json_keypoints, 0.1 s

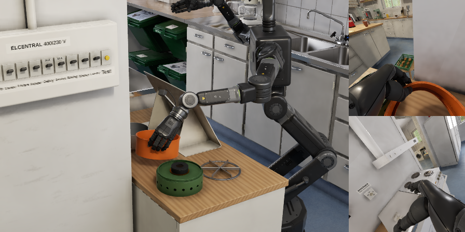R 450 -346 1263, 60 73 -33, 78 -62 5, 96, tips 15 -12 123, 21 106 124, 4 106 125, -13 107 122, -28 104 102. L 543 696 917, 47 -15 -87, -31 -95 -1, 0, tips 17 -40 124, 24 -51 125, 3 -51 124, -12 -48 121, -28 -49 109. Base. Camera 416 2568 1782, 2 -93 -37, -100 -3 1
{"right": {"points": [377.9, -433.1, 1303.4, 404.3, -309.7, 1260.5, 495.1, -381.7, 1266.4], "thumb": [14.9, -12.0, 123.1], "index": [21.1, 105.6, 124.2], "middle": [3.9, 106.3, 125.3], "ring": [-12.5, 106.7, 121.6], "little": [-28.1, 104.4, 102.2]}, "left": {"points": [486.1, 714.0, 1020.9, 539.9, 686.7, 916.7, 546.1, 705.7, 916.8], "thumb": [16.7, -40.1, 123.8], "index": [24.3, -51.1, 125.2], "middle": [3.4, -51.3, 124.5], "ring": [-11.9, -48.2, 121.4], "little": [-27.9, -48.5, 109.3]}, "base": [0.0, 0.0, 0.000]}

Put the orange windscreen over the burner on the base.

{"right": {"points": [377.9, -433.0, 1303.2, 404.4, -309.6, 1260.5, 495.2, -381.5, 1266.3]}, "left": {"points": [469.0, 715.6, 1039.9, 526.8, 697.0, 935.9, 529.6, 716.8, 935.8], "thumb": [18.4, -68.1, 109.6], "index": [19.2, -36.1, 118.1], "middle": [4.2, -45.0, 121.3], "ring": [-11.7, -44.5, 119.5], "little": [-27.8, -49.4, 109.3]}, "base": [0.1, -0.1, 0.000]}
